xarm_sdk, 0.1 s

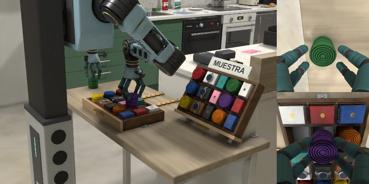R 304 51 118, 0 0 -100, -100 0 0, 37, tips 19 -27 131, 19 26 130, -19 27 131, -19 -27 131. L 370 564 70, 0 0 -100, 0 -100 0, 54, tips 18 35 131, 19 -35 131, -19 -35 131, -19 35 131. Base. Camera -554 -1282 662, 53 79 -32, 83 -55 1
right.set_servo_cartesian([304.0, 51.0, 117.7, 179.7, 0.2, -89.8])
right.set_gripper_position(281)
right.move_thumb(18.8, -26.7, 130.5)
right.move_index(18.6, 26.5, 130.5)
right.move_middle(-18.6, 27.2, 130.7)
right.move_ring(-18.6, -27.5, 130.5)
left.set_servo_cartesian([370.5, 563.9, 70.4, 180.0, 0.1, 0.2])
left.set_gripper_position(408)
left.move_thumb(18.4, 35.2, 130.9)
left.move_index(18.6, -34.7, 131.0)
left.move_middle(-18.6, -35.2, 131.5)
left.move_ring(-18.6, 35.2, 131.3)
base.move(0.0, 0.0, 0.0)

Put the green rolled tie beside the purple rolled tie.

right.set_servo_cartesian([303.9, 50.6, 86.4, 179.9, 0.5, -90.1])
right.set_gripper_position(164)
right.move_thumb(18.1, -17.4, 128.4)
right.move_index(18.6, 9.5, 125.0)
right.move_middle(-18.6, 8.7, 125.2)
right.move_ring(-18.6, -8.9, 125.0)
left.set_servo_cartesian([371.0, 564.1, 56.9, 180.0, 0.0, 0.2])
left.set_gripper_position(412)
left.move_thumb(18.4, 35.5, 130.9)
left.move_index(18.6, -35.3, 131.0)
left.move_middle(-18.6, -35.8, 131.5)
left.move_ring(-18.6, 35.9, 131.3)
base.move(0.1, -0.1, 0.0)
